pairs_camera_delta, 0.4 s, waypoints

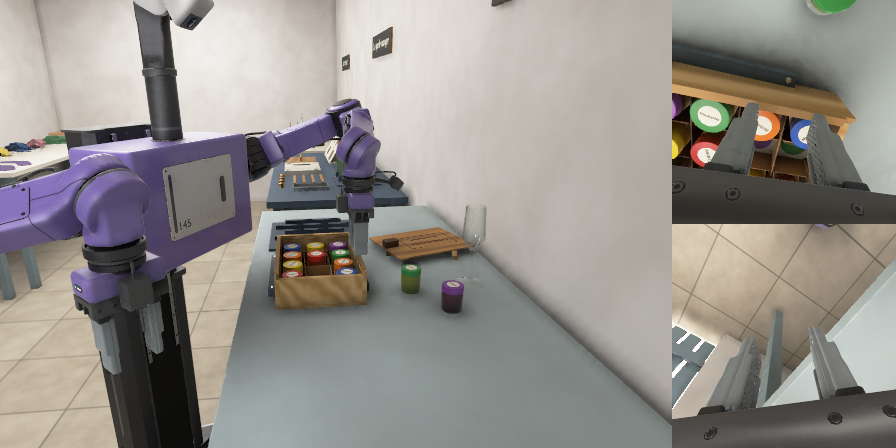R -263 165 570, 1 95 30, 63 -24 74, 46. L 49 45 964, 1 95 30, 14 30 -95, 46. Base. Camera 434, -1 -95 -30

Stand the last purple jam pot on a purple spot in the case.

R: position x=+1 y=+0 z=+0 rotation rx=+0.0 ry=+0.0 rz=+0.1 | L: position x=+133 y=-24 z=-81 rotation rx=-0.1 ry=-9.0 rz=-2.7 | base forward=+0 left=+0 turn_left=+0.0
